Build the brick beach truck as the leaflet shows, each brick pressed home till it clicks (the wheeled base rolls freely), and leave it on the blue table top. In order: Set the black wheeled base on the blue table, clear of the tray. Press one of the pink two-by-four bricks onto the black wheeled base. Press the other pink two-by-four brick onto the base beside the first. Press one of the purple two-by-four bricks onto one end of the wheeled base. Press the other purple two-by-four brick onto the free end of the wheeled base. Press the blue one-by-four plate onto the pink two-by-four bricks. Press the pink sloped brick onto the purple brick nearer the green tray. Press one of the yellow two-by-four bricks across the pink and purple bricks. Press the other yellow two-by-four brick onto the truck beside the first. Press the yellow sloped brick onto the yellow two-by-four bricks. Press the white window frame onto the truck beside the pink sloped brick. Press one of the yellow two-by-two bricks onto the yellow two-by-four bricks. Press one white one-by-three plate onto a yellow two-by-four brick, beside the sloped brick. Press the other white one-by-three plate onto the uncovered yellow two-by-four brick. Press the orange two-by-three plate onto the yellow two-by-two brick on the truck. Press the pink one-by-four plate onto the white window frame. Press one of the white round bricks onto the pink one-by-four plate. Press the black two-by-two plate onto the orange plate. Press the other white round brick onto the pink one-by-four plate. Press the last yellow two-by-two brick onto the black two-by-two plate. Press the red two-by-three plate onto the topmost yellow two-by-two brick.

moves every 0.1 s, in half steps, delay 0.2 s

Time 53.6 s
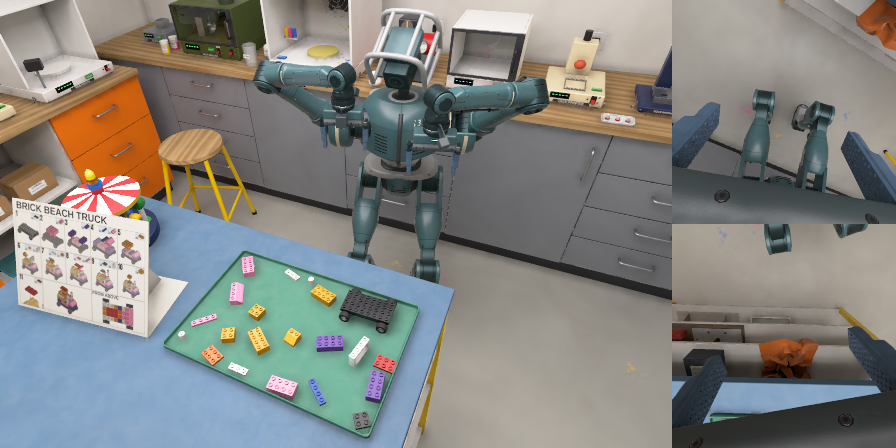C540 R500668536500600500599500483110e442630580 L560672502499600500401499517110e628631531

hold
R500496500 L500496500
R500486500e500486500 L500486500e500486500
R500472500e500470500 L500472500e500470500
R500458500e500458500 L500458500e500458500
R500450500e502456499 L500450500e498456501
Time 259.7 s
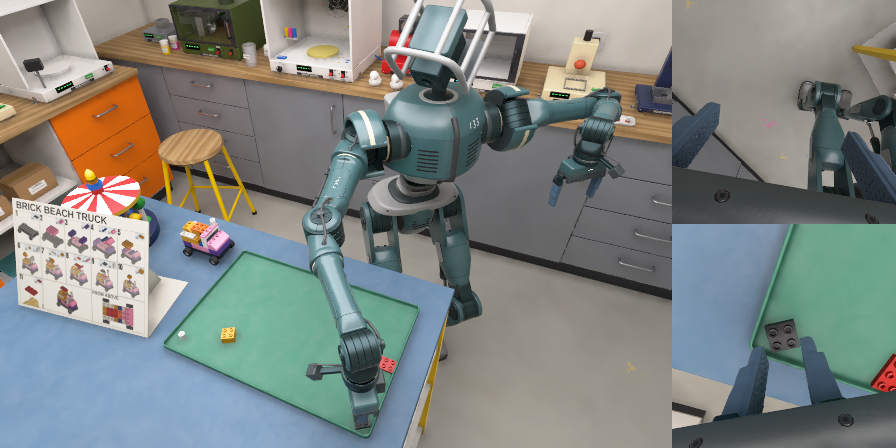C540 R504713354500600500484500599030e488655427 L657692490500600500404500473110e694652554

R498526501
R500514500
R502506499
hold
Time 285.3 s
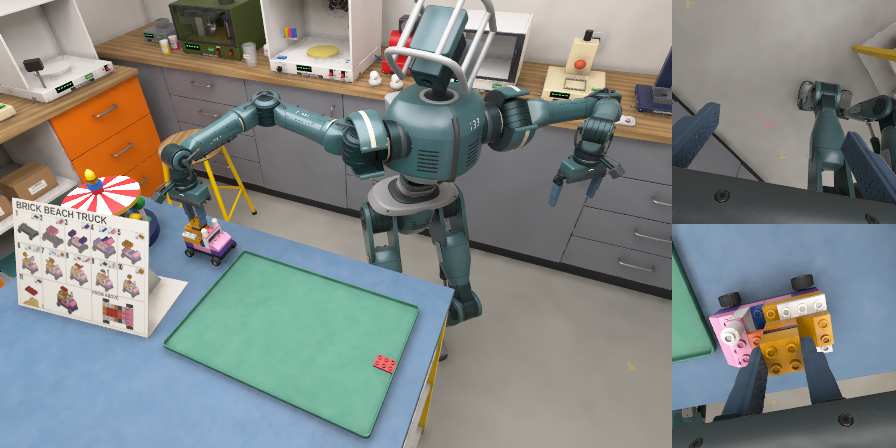C540 R392697487501600498409502542030e444637541 L658692491500600500404500473110e694652554

R500520500
R500524500
hold
R498524501
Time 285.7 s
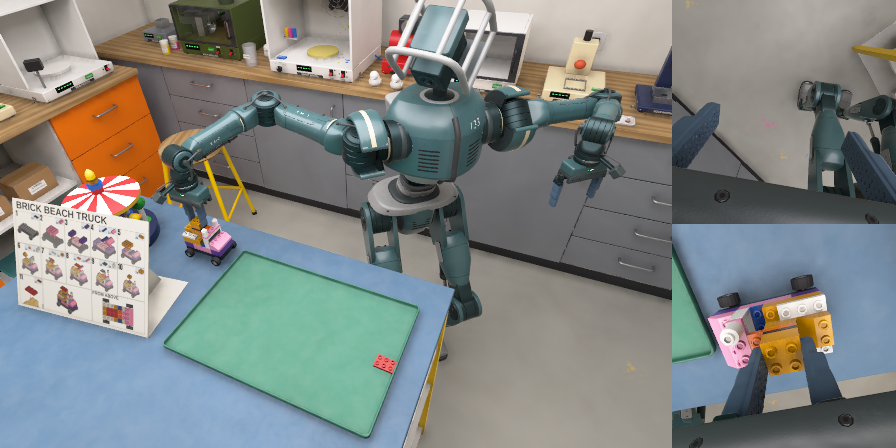C540 R393697486500600498409501542030e444637541 L658692491500600500404500473110e694652554

hold
hold
hold
R498516501
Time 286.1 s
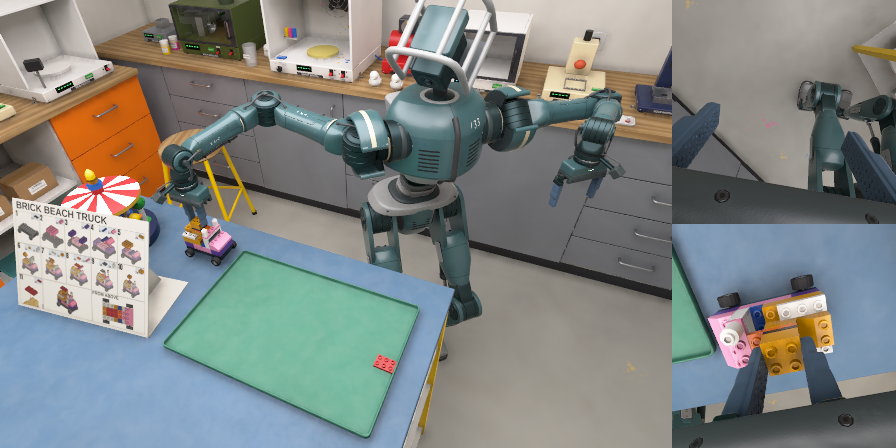C540 R393697486500600498409501542030e443637541 L658692491500600500404500473110e694652554

R498508501
R500504500
R500502500500500497510
hold
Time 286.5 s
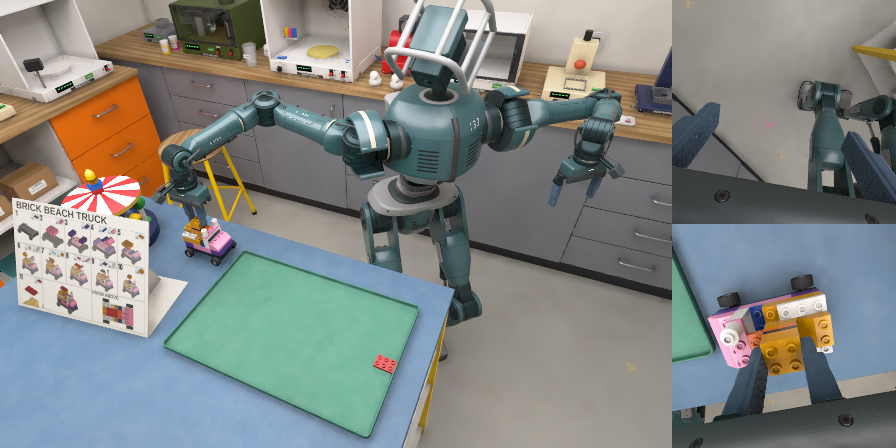C540 R392697487501600498409501542030e444637541 L657692491500600500404500473110e694652554

R500500500
hold
R500496500
R500480500
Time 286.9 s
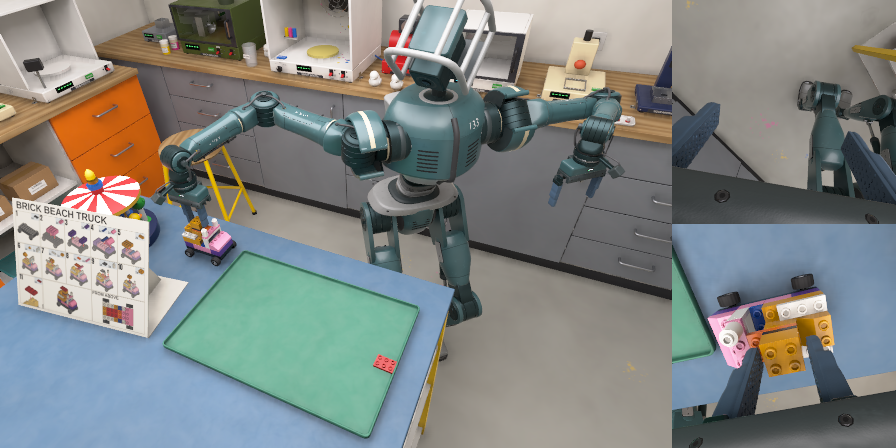C540 R392697487502600498409502542040e443637541 L657692490500600500404500473110e694652554

R503460498500500500505e504488502
R522448483500498500500e504484502
R544450465500494500500e504484502
R565472447500486500500
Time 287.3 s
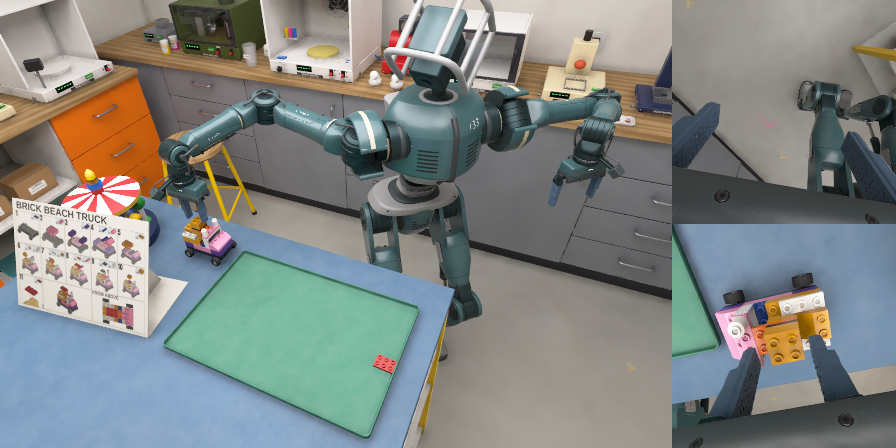C540 R393692486502600498409502542045e444636541 L657692490500600500404500473110e694652554

R578498437500478500500
R586512431500472500500
R586516431499468498500
R588516430499466498500e484508475
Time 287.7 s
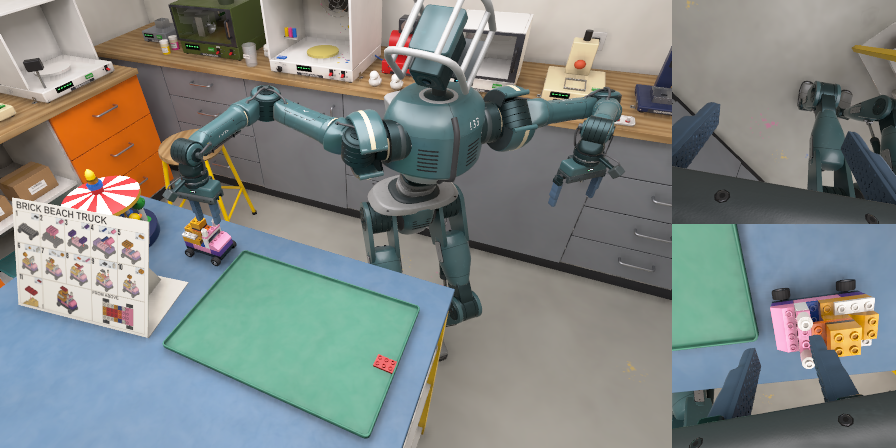C540 R407687475501600499405501531045e444633540 L657692490500600500404500473110e694652554

R586516431499468498500e481510467
R587518433500468500500e479508461
R586518434500468500500e477506452
R586516431499466498500e475508439
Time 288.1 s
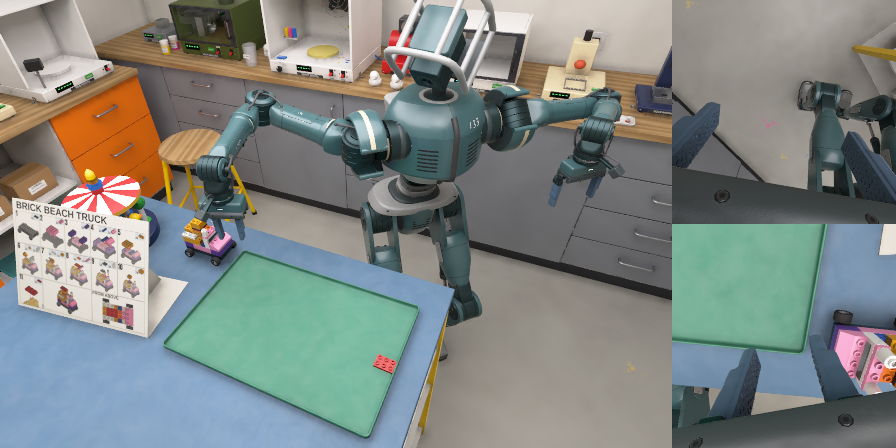C540 R428691459501600499400501504045e440634533 L657692490500600500404500473110e694652554

R586516431499468498500e474514432
R587516433500468500500
R589516432500468500500
R588518430500466500500
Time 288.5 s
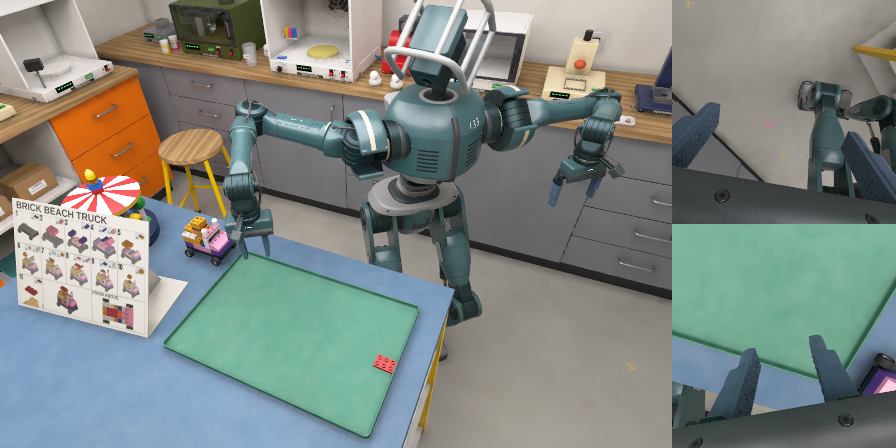C540 R446694445501600499402501481045e435636519 L657692490500600500404500473110e694652554

R584518432499468498500
R586516434499468498500
R586516434498468501500
R589516432498466501500
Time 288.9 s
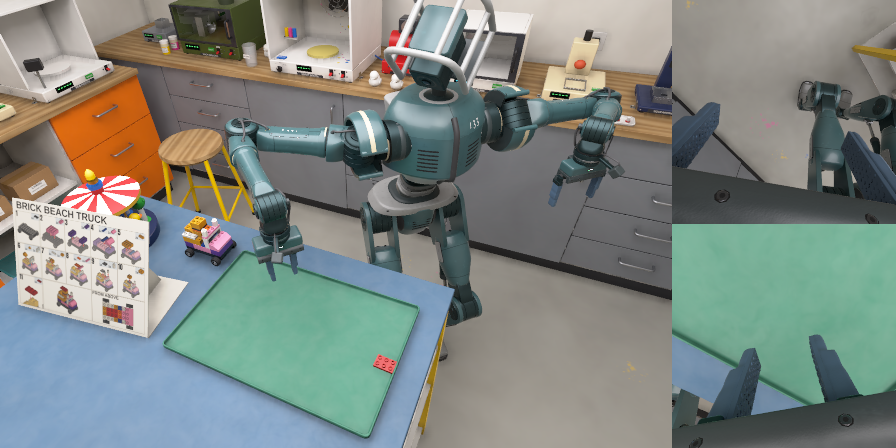C540 R464698430501600500409501458045e432640498 L657692490500600500404500473110e694652554

R586516431500468500500
R587518433500468500500
R587518433500468500500
R587516433500468500500
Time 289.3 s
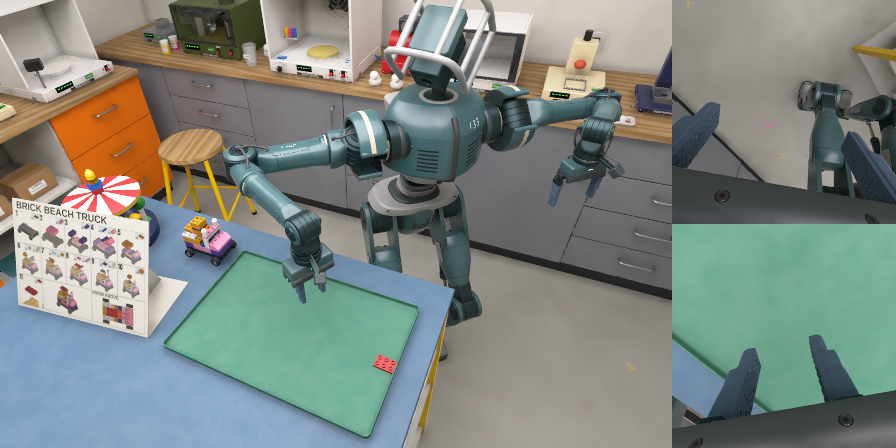C540 R482701416501600500422500437045e436648475 L657692490500600500404500473110e694652554

R586516431500466500500e556528401
R586516431498466501500
R586516431498468501500
R587518436500472500500
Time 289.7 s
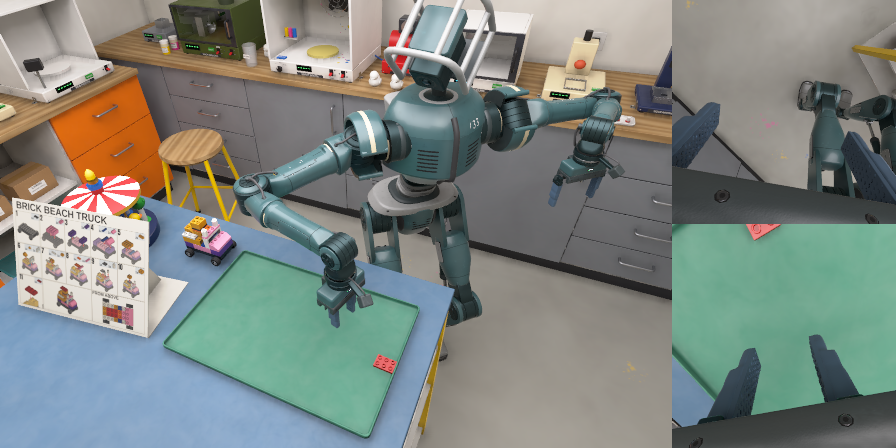C540 R498704403500600501437501422045e444653459 L657692490500600500404500473110e694652554

R582520436500478500500
R574528442497486500500
R560534453497492500500
R533524473
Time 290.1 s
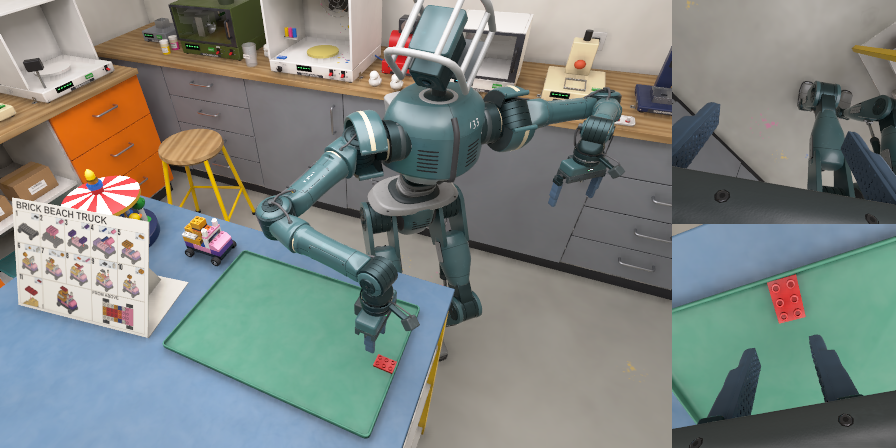C540 R516708390500600501453501412045e460658442 L657692490500600500404500473110e694652554

hold
hold
R500500500
R500504500
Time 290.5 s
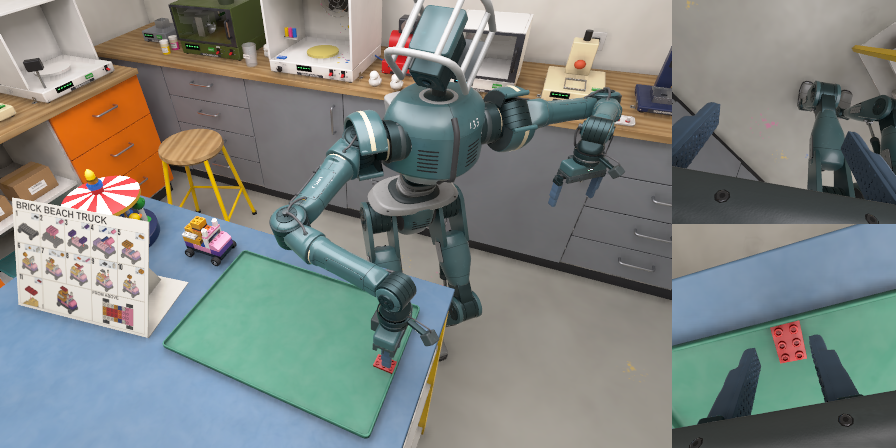C540 R522712385500600500455500411045e468660436 L657692490500600500404500473110e694652554

R494518499
R490536500
R492546499
R497544500
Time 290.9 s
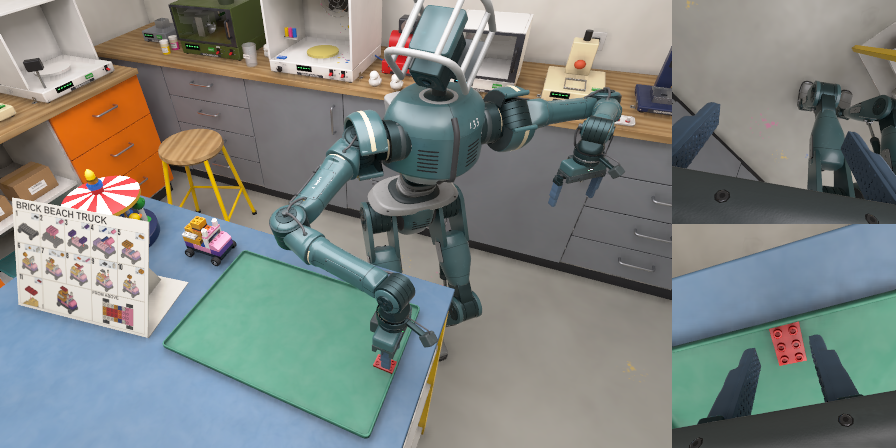C540 R522714385500600500455500411045e468661436 L657692490500600500404500473110e694652554

R500530500
R500516500
R500506500
hold
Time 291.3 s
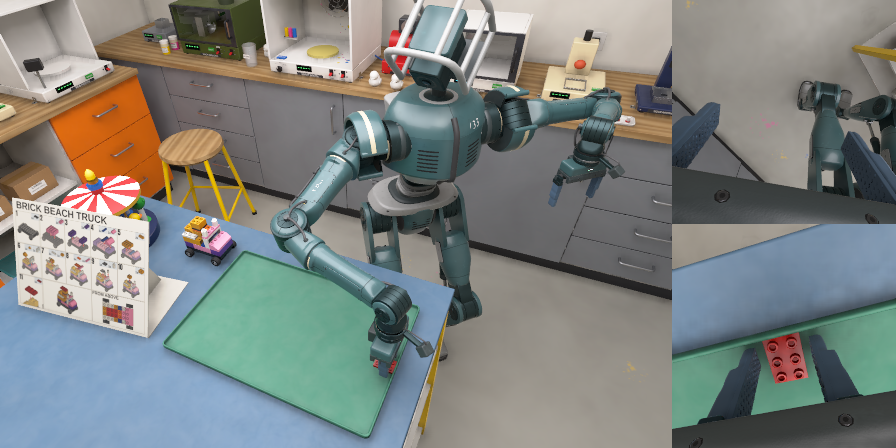C540 R521722384500600500454500411045e468664437 L657692490500600500404500473110e694652554

R500500500500500500474
hold
hold
hold
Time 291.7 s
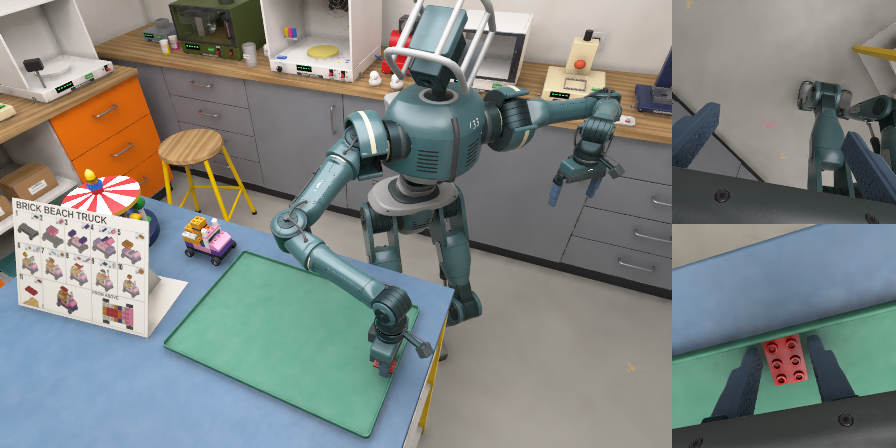C540 R521723384500600500455500411037e468664437 L657692490500600500404500473110e694652554

hold
hold
R500482500
R495466504
R476454518
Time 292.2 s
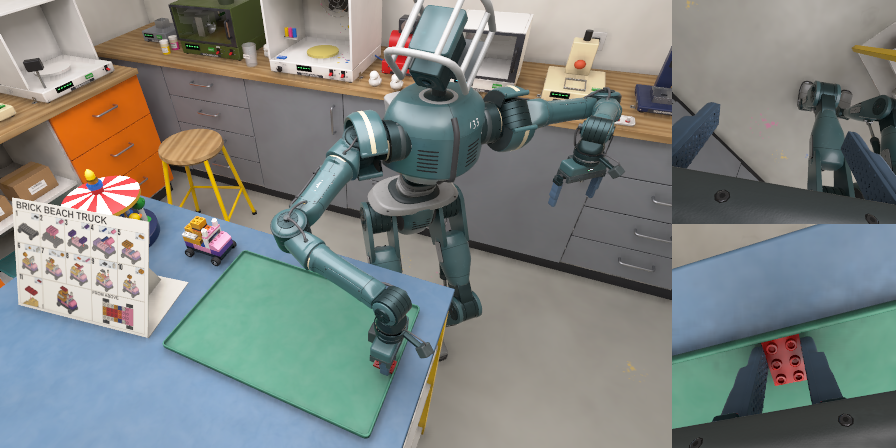C540 R521723385500600500455500411030e468664437 L657692490500600500404500473110e694652554

R453454537
R432464553502500499500
R419474562
R416480568
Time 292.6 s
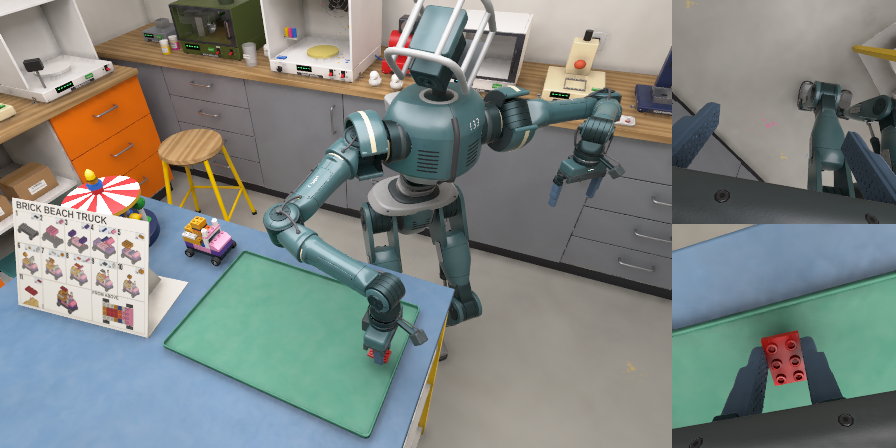C540 R514713390500600499455499411030e458660444 L657692490500600500404500473110e694652554

R416482568
R414482569
R414482569
R416482568500498500500
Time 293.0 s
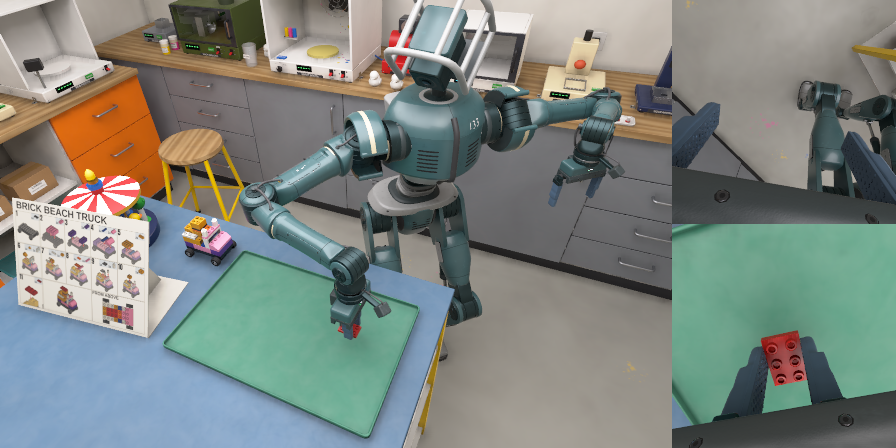C540 R499709402500600499455500411030e446656456 L657692490500600500404500473110e694652554

R414482566
R413482567
R413480567
R416482568e486462605
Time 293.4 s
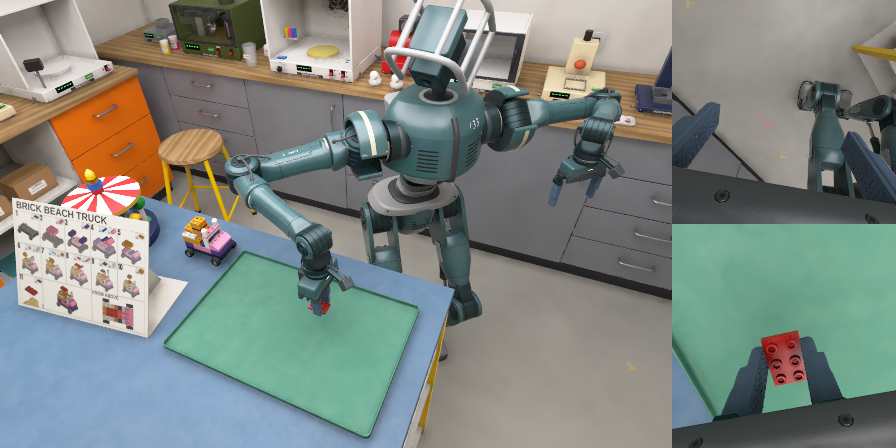C540 R481706416500600499456499410030e436648476 L657692490500600500404500473110e694652554

R416482568e495470601
R414482566500498500500
R413482567
R414482569
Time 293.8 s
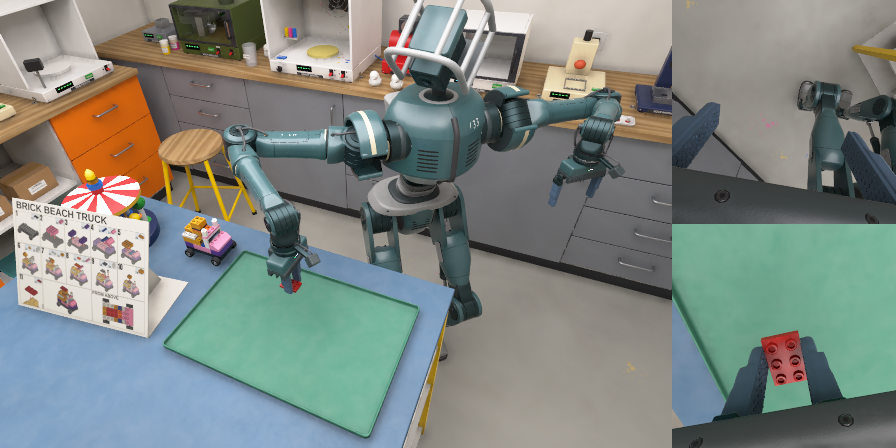C540 R463702431500600499456499410030e432639499 L657692490500600500404500473110e694652554

R414482569e520482585
R413482567e522490576
R413482567e524494572
R414482566501498502500e523496558
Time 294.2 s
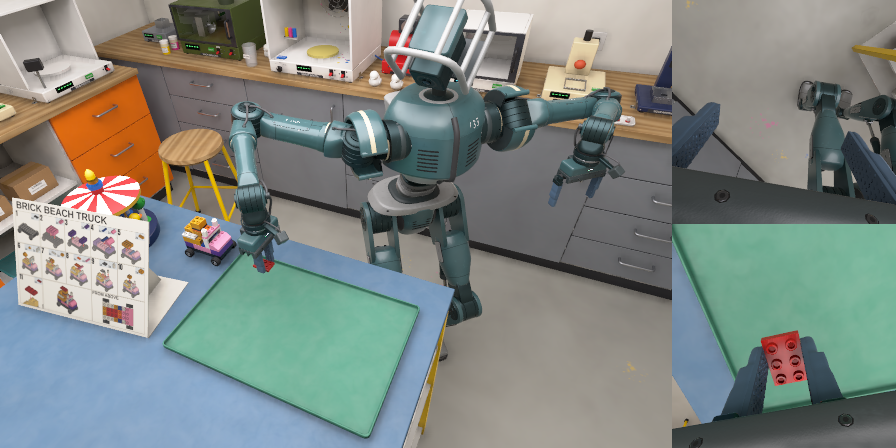C540 R445698445501600499456499410030e435634519 L657692490500600500404500473110e694652554

R414482569
R414482569
R414482569
R416482568
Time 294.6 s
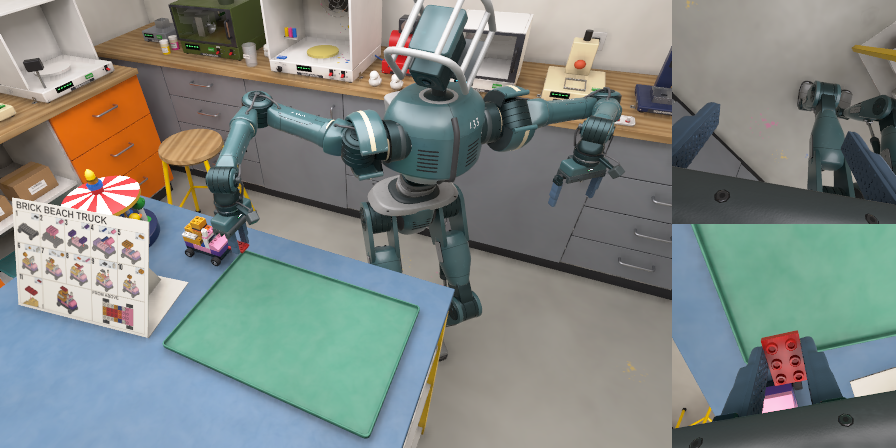C540 R426694459501600499457499410030e440633533 L657692490500600500404500473110e694652554

R414482569e511506522
R414484566
R416486565500498500500
R428498558
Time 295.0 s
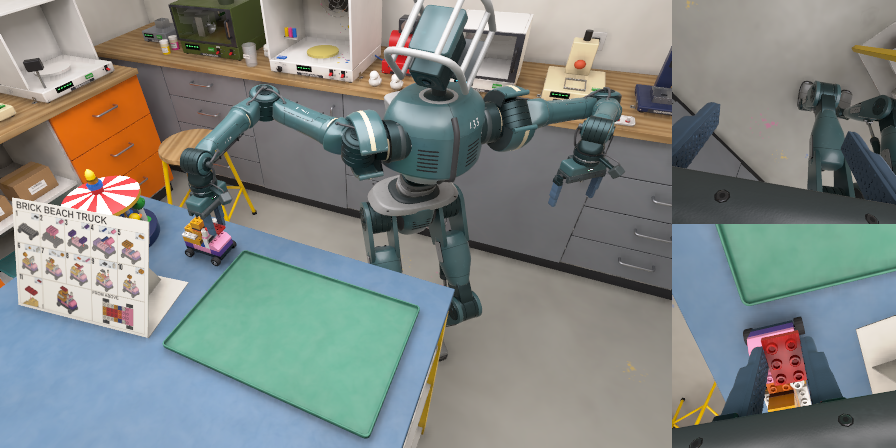C540 R406690476501600499457499410030e444633540 L657692490500600500404500473110e694652554

R445510546
R471512524
R490506507501500502500
hold
